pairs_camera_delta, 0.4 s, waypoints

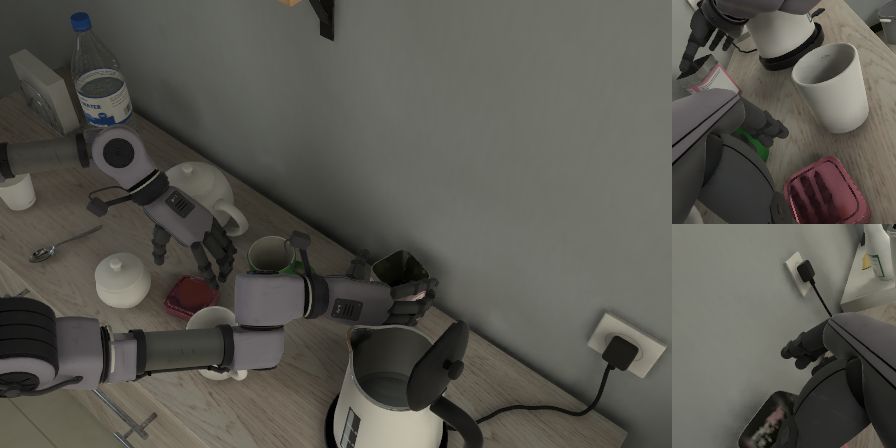R 92 73 1024, 53 -30 79, 82 42 -39, 96, tips 15 -12 123, 26 106 124, 5 106 125, -16 106 122, -40 102 103. L -241 74 1100, -2 75 66, -92 -28 28, 96, tips 15 10 124, 25 -101 126, 5 -103 125, -16 -103 122, -39 -100 104. Base. Camera 964, 1 -65 -76

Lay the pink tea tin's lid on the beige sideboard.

R: position x=+6 y=-50 z=-40 rotation rx=+1.1 ry=+8.9 rz=-3.6 thumb thumb_x=+0 thumb_y=+0 thumb_z=+0 index index_x=+0 index_y=+0 index_z=+0 middle middle_x=+0 middle_y=+0 middle_z=+0 ring ring_x=+0 ring_y=+0 ring_z=+0 little little_x=+0 little_y=+0 little_z=+0 | L: position x=+1 y=-28 z=-33 rotation rx=+0.0 ry=+0.0 rz=+0.0 thumb thumb_x=+0 thumb_y=+0 thumb_z=+0 index index_x=+0 index_y=-2 index_z=+0 middle middle_x=+0 middle_y=+0 middle_z=+0 ring ring_x=+0 ring_y=+0 ring_z=+0 little little_x=+0 little_y=-1 little_z=+0
